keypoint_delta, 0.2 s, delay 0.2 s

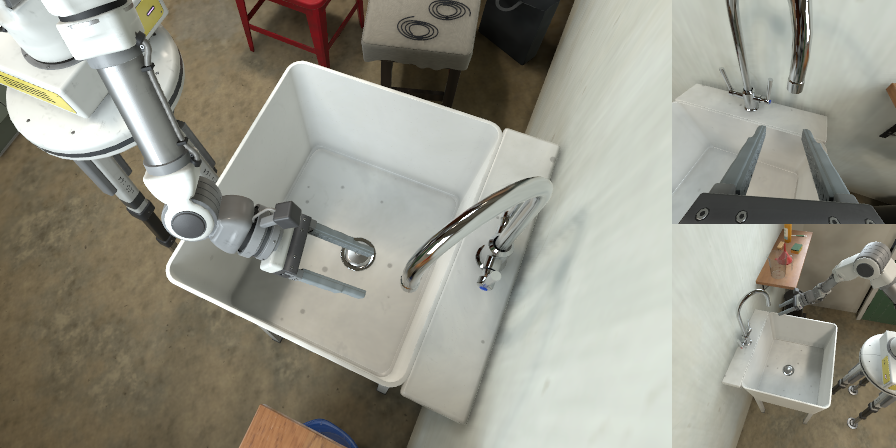R -14 620 177, 81 55 -18, -22 0 -98, 51. Camera 1657, -7 93 37, 100 8 0

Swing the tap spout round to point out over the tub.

R560452478498498485501498507
